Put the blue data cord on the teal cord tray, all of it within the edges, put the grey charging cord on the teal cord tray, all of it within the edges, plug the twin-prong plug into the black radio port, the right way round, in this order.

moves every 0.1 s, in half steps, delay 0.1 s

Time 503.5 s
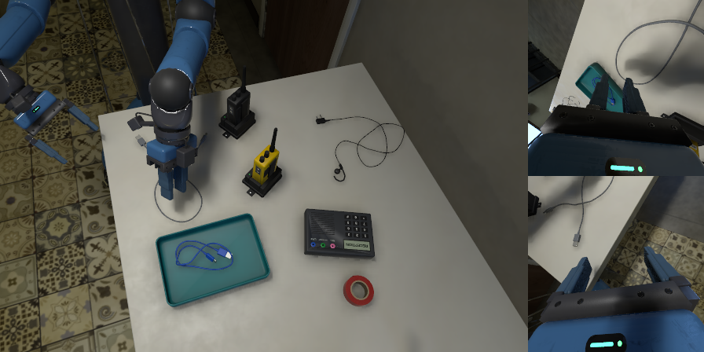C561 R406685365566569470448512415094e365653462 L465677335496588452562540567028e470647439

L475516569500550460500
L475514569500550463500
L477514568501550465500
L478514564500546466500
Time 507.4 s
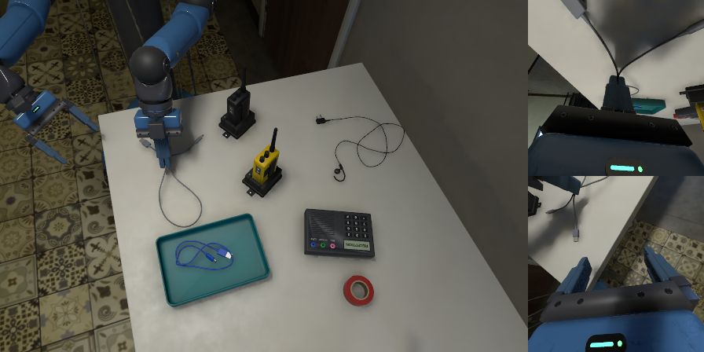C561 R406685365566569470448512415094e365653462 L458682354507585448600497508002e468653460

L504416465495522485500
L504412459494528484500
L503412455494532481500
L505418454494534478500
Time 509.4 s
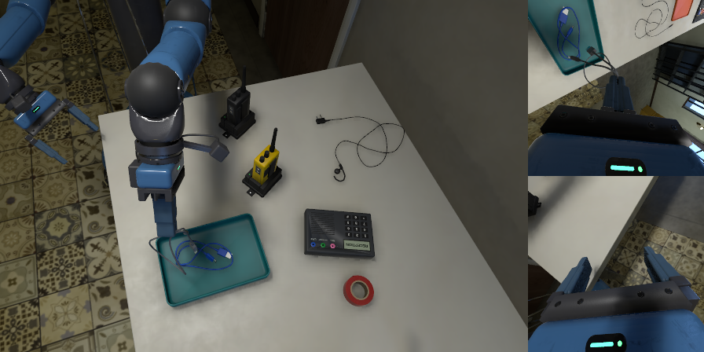C561 R406685365566569470448512415094e365653463 L473643298503579438496439421002e471626409

L500498500499502498500
hold
hold
L500500500
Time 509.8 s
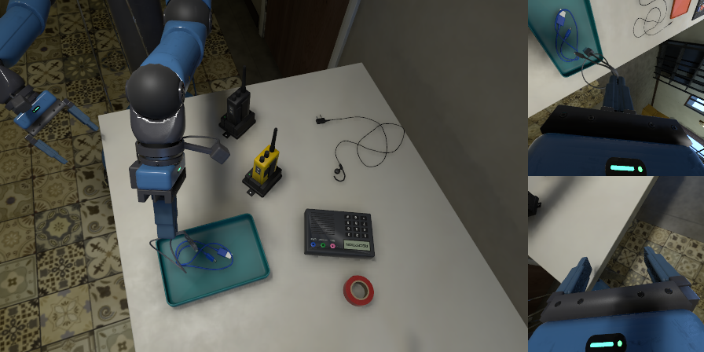C561 R406685365566569470448512415094e365653463 L473643298503578438494438422002e471626409

hold
hold
hold
hold
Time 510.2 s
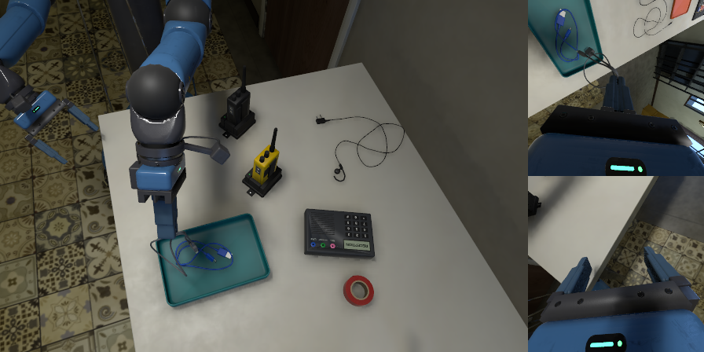C561 R406685365566569470448512415094e365653463 L473643298503578438494438422002e471626409

hold
hold
hold
hold
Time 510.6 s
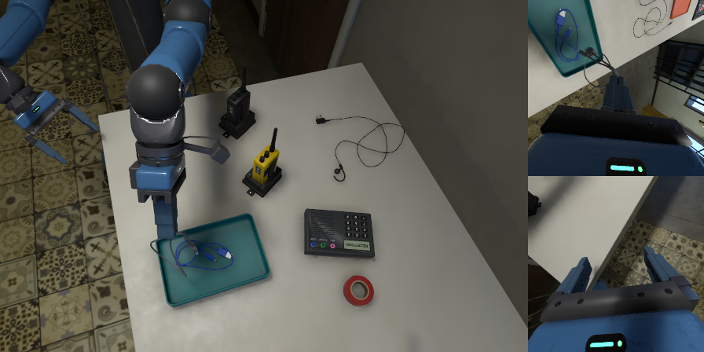C561 R406685365566569470448512415094e365653463 L473643298503578438494438422002e471626409

hold
hold
hold
L498512501503502497500
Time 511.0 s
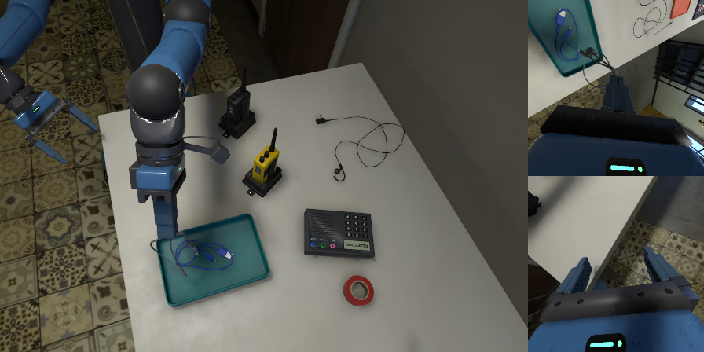C561 R406685365566569470448512415094e365653463 L473643298503578438494438422002e471626409

L497526503503504495500
L498548504504506489500
L504566505505506485500
L519572507507504483500
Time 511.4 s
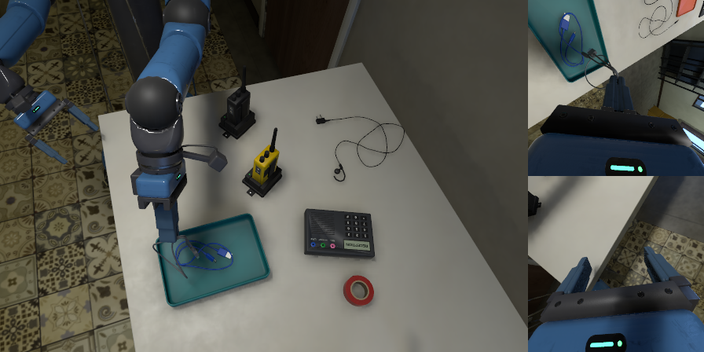C561 R406685365566569470448512415094e365653463 L473651299506580440487441420002e470627410

L535572510507502483500
L549570513508500488500
L556566515508498491500
L561560516506498492500
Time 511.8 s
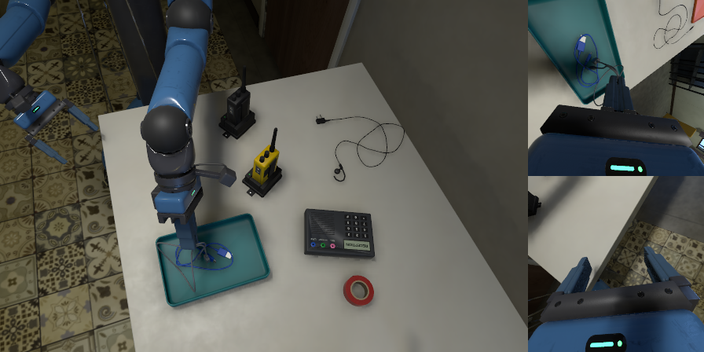C561 R406685365566569470448512415094e365653463 L483669301515583446480449417002e472630413

L561556516505498493500
L556556515505496496500
L549556513506496498500
L542554512506496498500
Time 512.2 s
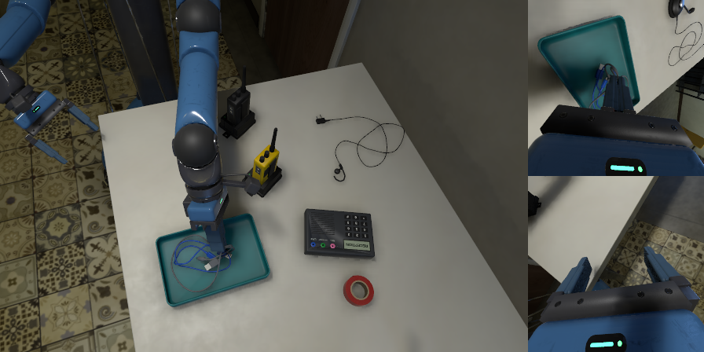C561 R406685365566569470448512415094e365653463 L494680304518584449480452414002e476631414

L533550508504496499500
L522538507503498500500
L514522504503498500500
L507508502
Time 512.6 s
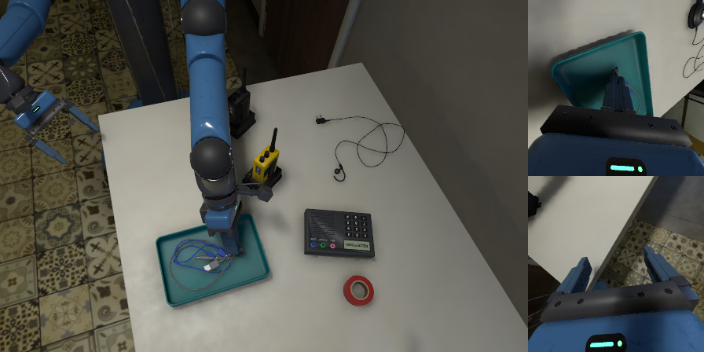C561 R406685365566569470448512415094e365653463 L501690306520586452482455412002e479629412

hold
hold
hold
hold
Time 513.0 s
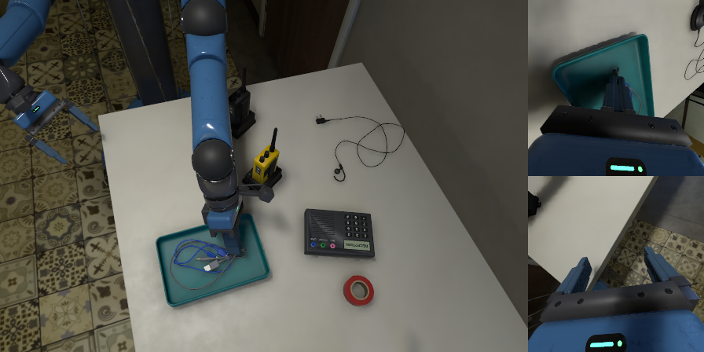C561 R406685365566569470448512415094e365653463 L501690306520586453482456412002e479629412

hold
hold
hold
hold
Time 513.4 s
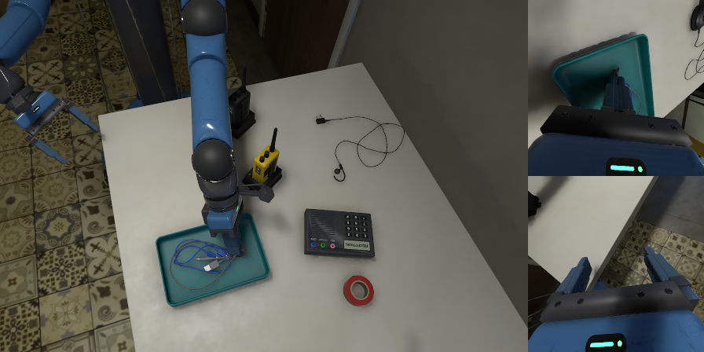C561 R406685365566569470448512415094e365653463 L501690306520586453482456412002e479629412

hold
hold
hold
hold
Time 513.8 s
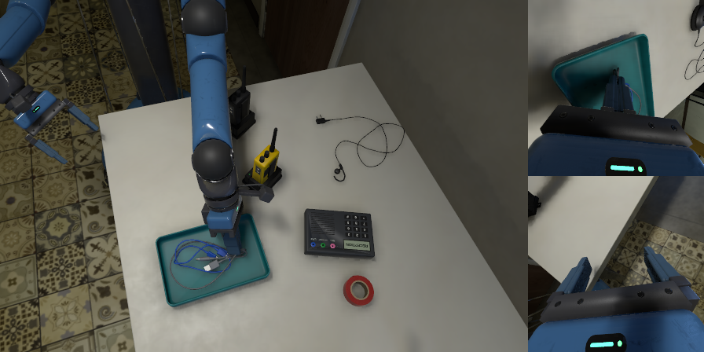C561 R406685365566569470448512415094e365653463 L501690306520586453482456412002e479629412

hold
hold
L500500500500500500515
hold
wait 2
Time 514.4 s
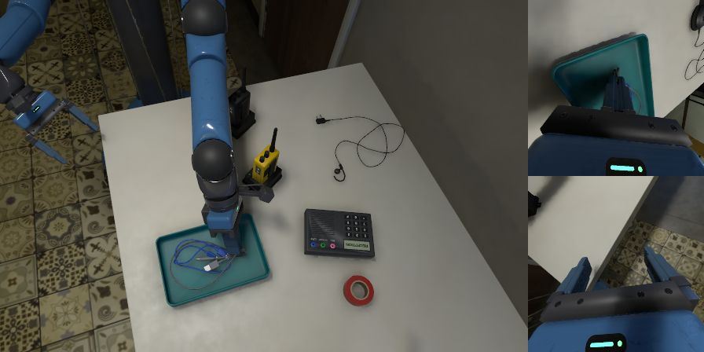C561 R406685365566569470448512415094e365653463 L501691306520586453482456412003e479629412

hold
hold
hold
hold
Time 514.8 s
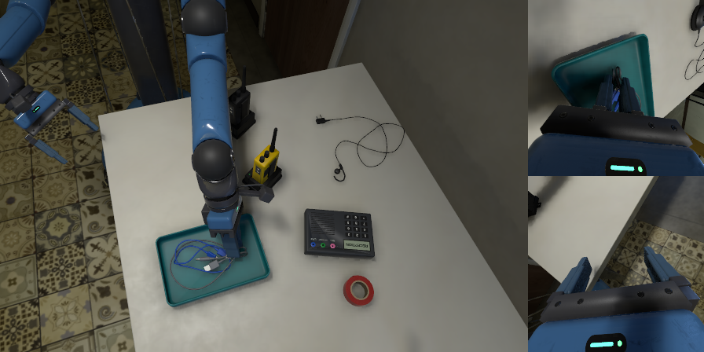C561 R406685365566569470448512415094e365653463 L501691306520586453482456412017e479629412

L500484503
L502464506500498500500
L504438510500492506500
L506416516499484511500
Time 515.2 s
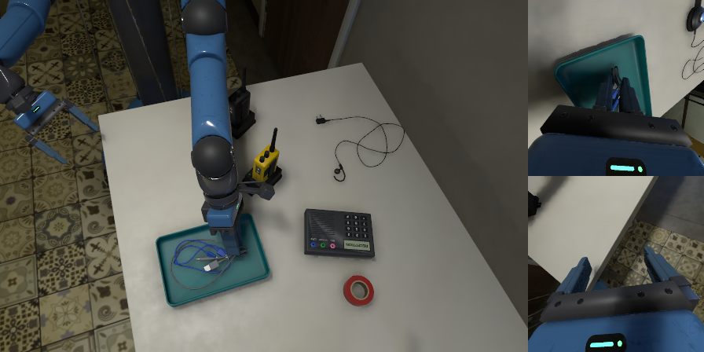C561 R406685365566569470448512415094e365653462 L501685307520586453484456412017e479630414

L511404522499470517500
L515402527497456524500
L519404531496448530500
L526406536499444533500
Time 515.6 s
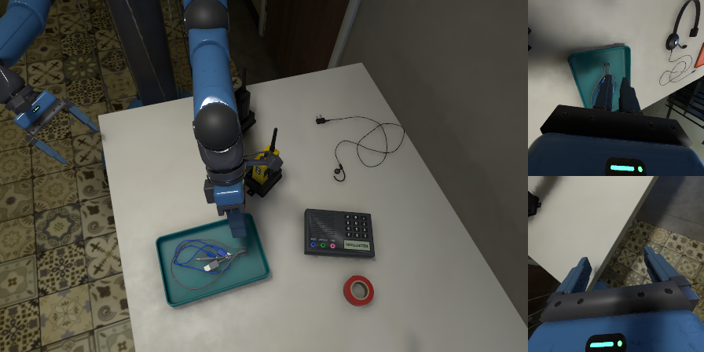C561 R406685365566569470448512415094e365653462 L504664312519588456514453413017e481631415

L532410541499440533500
L538414547499440530500
L543420553501440528500
L550426557498438528500
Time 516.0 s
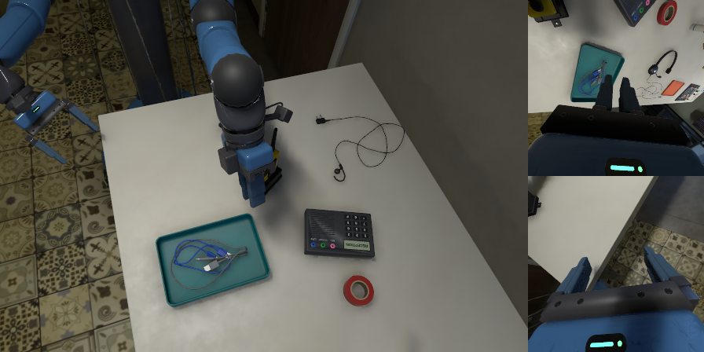C561 R406685365566569470448512415094e365653462 L511645322516591462559460430017e486628413

L555436561494438526500
L561444564486440523500
L565454566477440520500
L567464569473440518500
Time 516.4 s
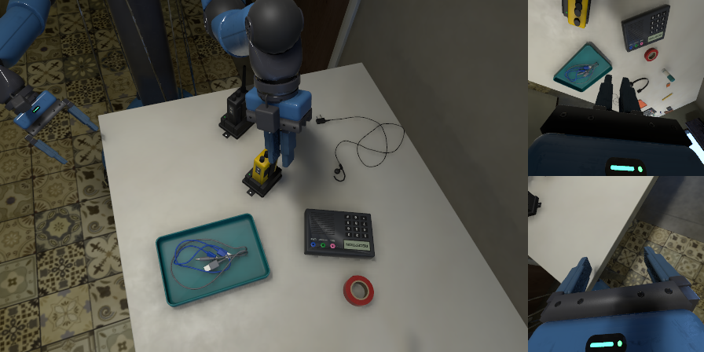C561 R406685365566569470448512415094e365653462 L523632335516591462590470468017e493630417

L570478575473440518500
L570492577476440521500
L570506577483442523500
L567518577487442525500
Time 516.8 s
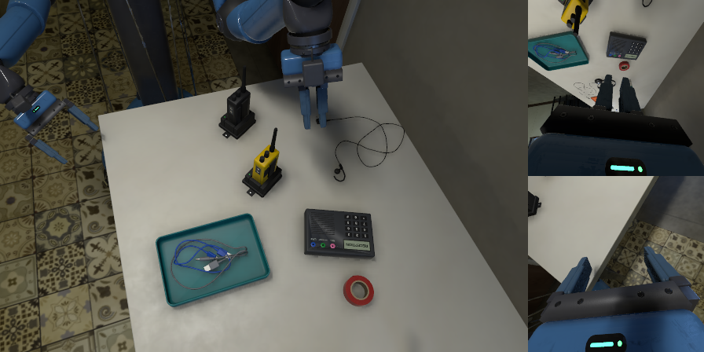C561 R406685365566569470448512415094e365653462 L538628352523585453597483517017e498636428

L561532577490442525500
L558544577494442524500
L551554575498440525500
L546562574501440528500
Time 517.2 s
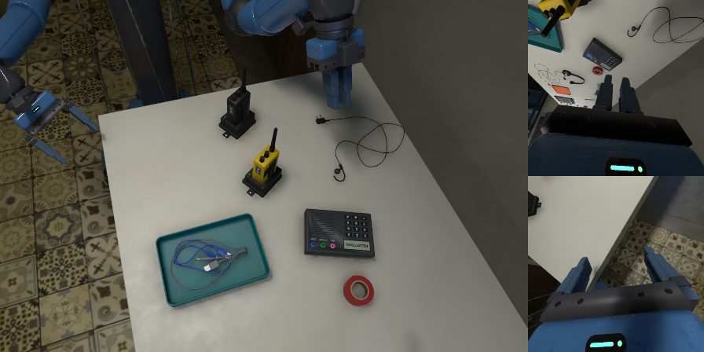C561 R406685365566569470448512415094e365653462 L550634367526587457585501553017e500640436

L539570569504440529500
L533576566506440529500
L527582564509440529500
L521588561511438528500
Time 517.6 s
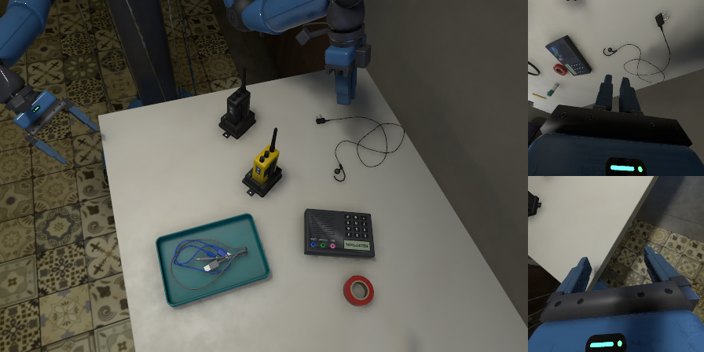C561 R406685365566569470448512415094e365653463 L560652384522594473545515588017e501644446

L514590556514438528500
L509590553516442528500
L505592549521448527500
L501586544521456524500
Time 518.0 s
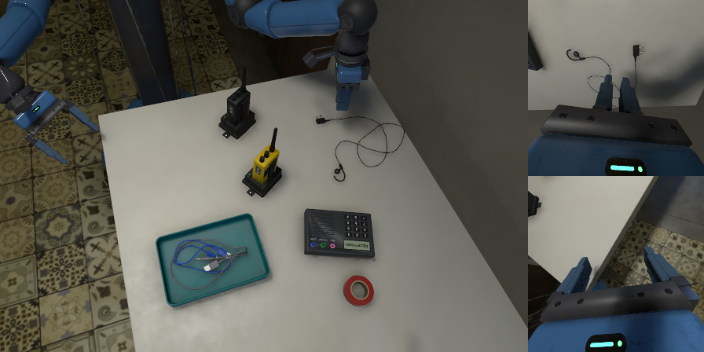C561 R406685365566569470448512415094e365653463 L563672396509599491498509600017e501645449

L501562531513470515500
L500538518505484506500
L499516508500494500500
L500504503
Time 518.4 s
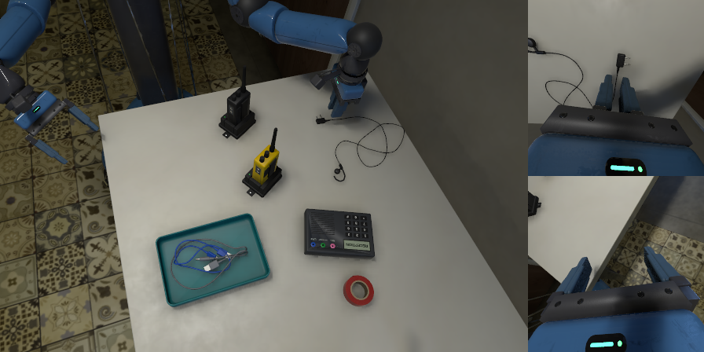C561 R406685365566569470448512415094e365653463 L563684402500600500478500598017e502645450

L500500500500500500500
hold
hold
L500506500
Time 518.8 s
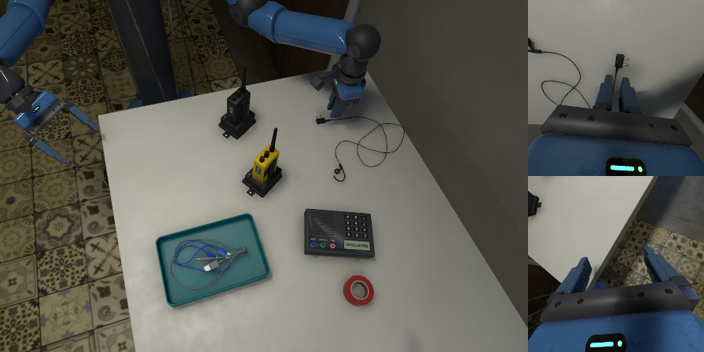C561 R406685365566569470448512415094e365653463 L563685402500600500477500597017e502645450

L500514500500498500500
L498524501
L498530501500498500500
L500532500
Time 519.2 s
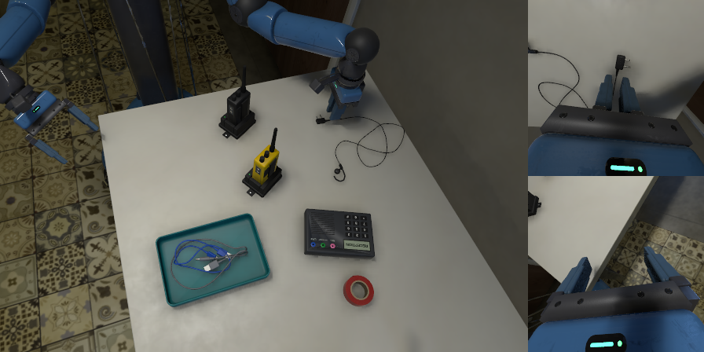C561 R406685365566569470448512415094e365653463 L563689402500600500476500597017e501645451

L500528500
L500518500
L500510500
L500504500
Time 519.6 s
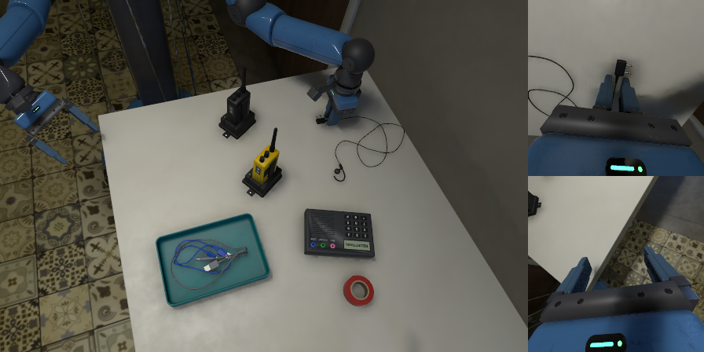C561 R406685365566569470448512415094e365653463 L563694402500600500476500597017e501646451

hold
L498500501500500500483
hold
hold
hold
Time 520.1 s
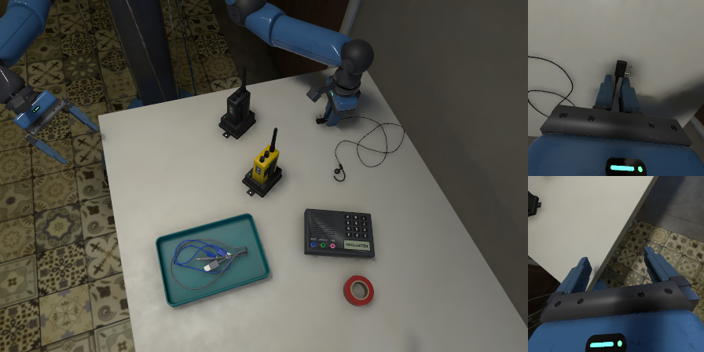C561 R406685365566569470448512415094e365653463 L563695402500600500476500597017e500646451

hold
hold
L500500500
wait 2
R503494500496494501497 L497484497
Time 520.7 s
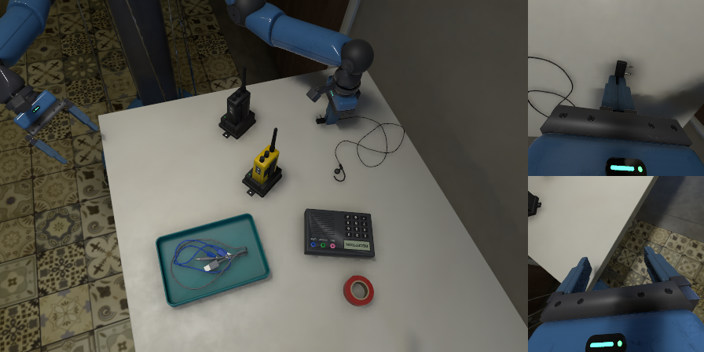C561 R406685365566569470448512415094e365653463 L563695402500600500476500597004e500646451

R507488499490486504487 L492464494497502500500
R514480498483476504500 L484438485493506501500
R520474499476468505477 L476418478487510500500
R523470499471462506500 L470406471478510493500
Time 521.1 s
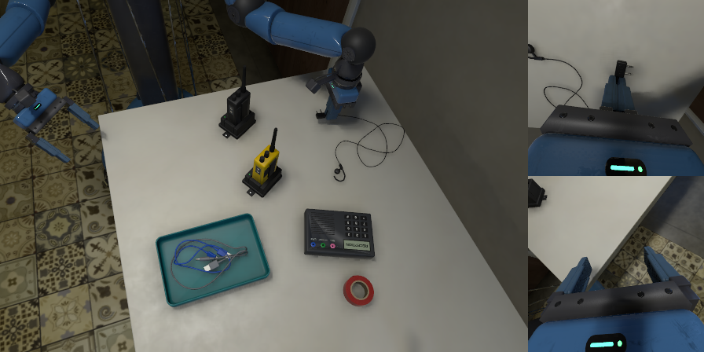C561 R409681365568568472463499407084e365654460 L560682399500600495480505598004e500646451

R524468498468460506476 L463406466468512485500
R526468499468460506500 L455410463464512486500
R527468498468460506490 L446412459462512490500
R529470496467460505500 L436418457465512496500
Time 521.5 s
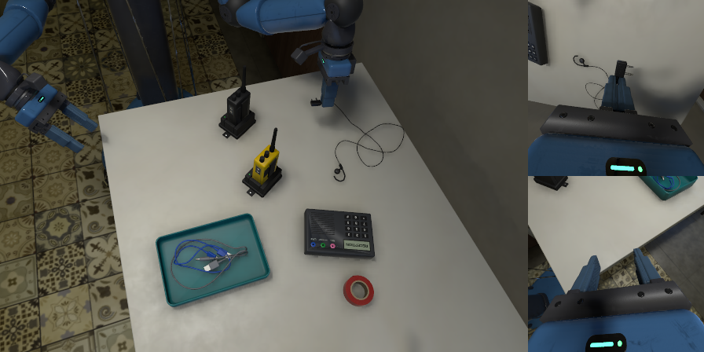C561 R415674364573565478494474404050e365654455 L550662391509595469490532594004e494649454

R530472498466462503490 L428428456467512499500
R530474498466462503500 L421436455470514505500
R530474498466462503492 L414444455472516511500
R533474498464462502500 L407454456478518514500
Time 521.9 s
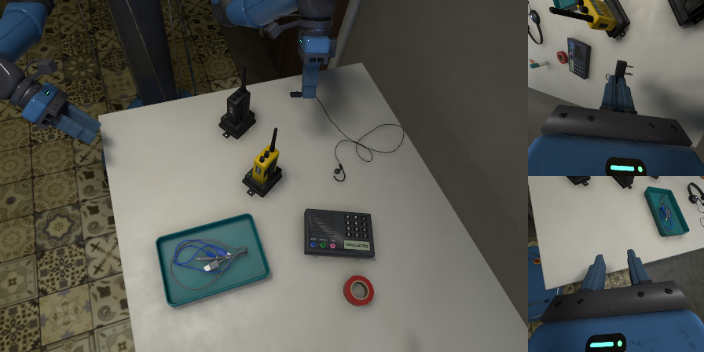C561 R422668364577562483522450416032e365654450 L533648382502586448498552586004e490650455

R533476498464462502500 L401464456485518516500
R533478498466464500500 L397476457490520516500
R534478497465464499500 L397486460493522517500
R534480497462464499500 L394498462500522516500
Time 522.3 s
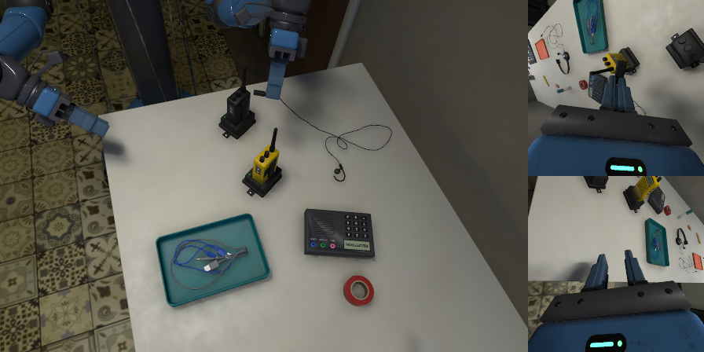C561 R429663363580558489543430442032e367653445 L511642372485580442504559581004e486650453

R536480498462464499497 L393510465505524512500
R536482498463466497500 L397522470508524509500
R536484498463466497500 L400534473511524509500
R537486497462466496500 L402546479515526505500
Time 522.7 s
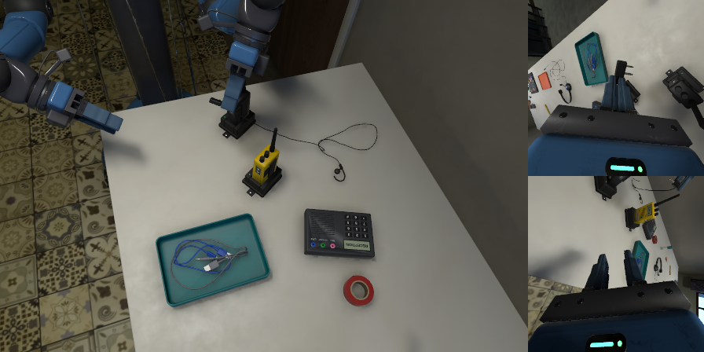C561 R437660363583555494552418477029e369653440 L488646366469582451514555583004e481650450

R538486499461466494500 L408554482514526504500
R538488499461468494500 L416560483504522505500
R538488499461468494500 L427562483493516504500
R536490498461470494500 L450550491490508504500
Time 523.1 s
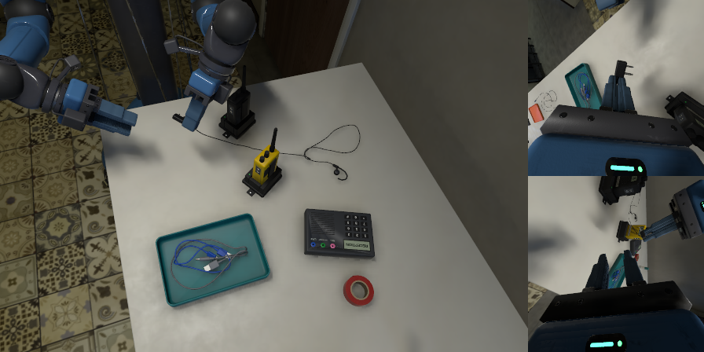C561 R446657362586550500550415516029e371652435 L470659361460583460527552581004e476651452

R534492500464472495500 L470532496491504502500
R525494502475480495500 L487516498
R516496500483488496500 L496506498
R507498499492494499500
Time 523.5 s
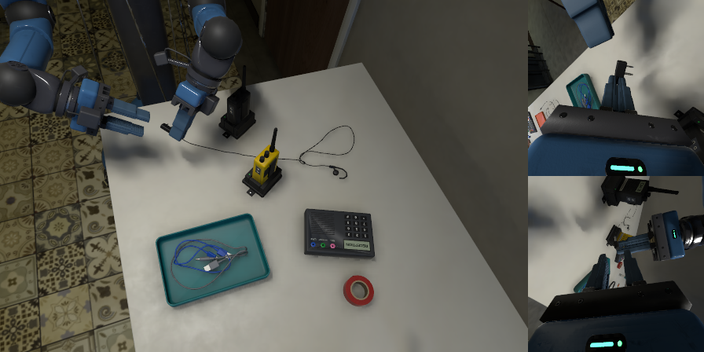C561 R451656362588548504543419540029e373651432 L466663361459581458528555578004e475652455

R502500499497498500500
hold
hold
hold
L500500500
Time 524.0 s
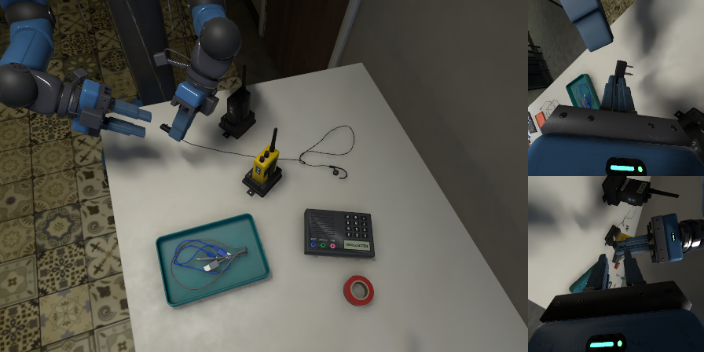C561 R452656362588548504542420543029e373651432 L465663361459581458528555579004e475652455

R503500500
R508504501
R517510501500498500494
R525514502
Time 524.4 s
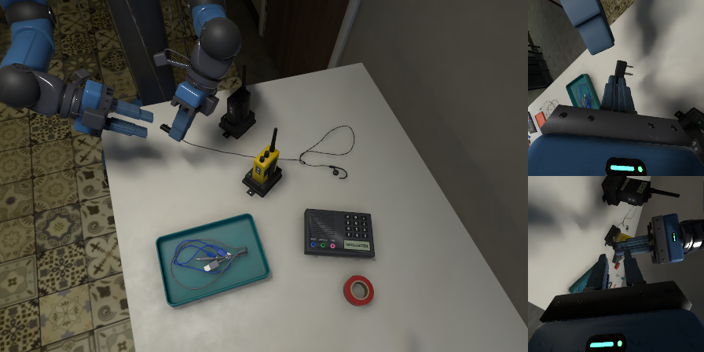C561 R453657362588548504541420543029e373651432 L465663361459581458528555579004e475652455

R530514501501498502493
R528514499
R521512500
R514508501
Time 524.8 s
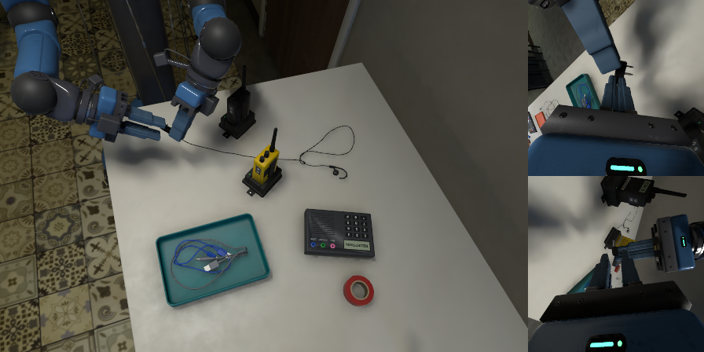C561 R460660362587548506541420543022e376650430 L466664361459581458528555579004e475652455

R507502502
hold
hold
R500500500500500500478
hold
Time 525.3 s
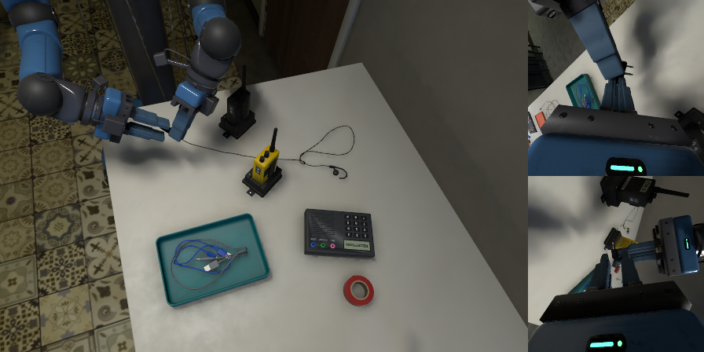C561 R460661362587548506541420543022e376650430 L465663361459581458528555579004e475652455

hold
hold
hold
hold
hold
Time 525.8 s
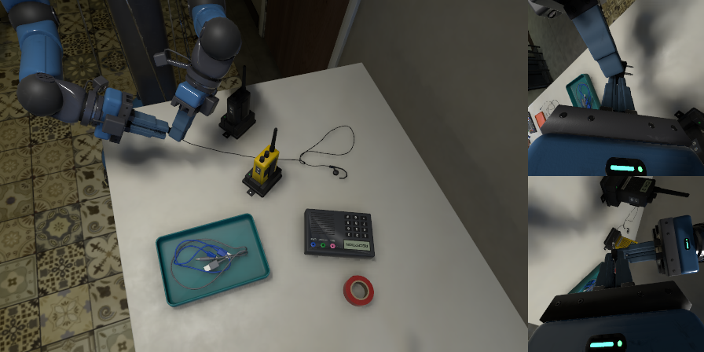C561 R460661362587548506541420543008e376650430 L465664361459581458528555579004e475652455

hold
L500500500500500500520
hold
hold
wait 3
